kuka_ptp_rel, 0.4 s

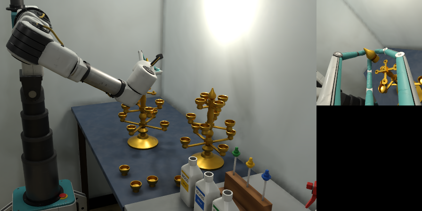R joints 55 99 -86 112 8 57 -142, 444 -285 369, 35 93 -9, 23 -18 -96, 28, tips 0 -19 198, 22 14 200, -14 9 198. Torso joints 372. Base. Camera -6 -1597 719, 34 87 -35, 93 -35 2

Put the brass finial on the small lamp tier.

PTP_REL {A1 -2.10, A2 -2.75, A3 -2.70, A4 0.86, A5 2.34, A6 -2.57, A7 -6.66}
GRIP(13.7)
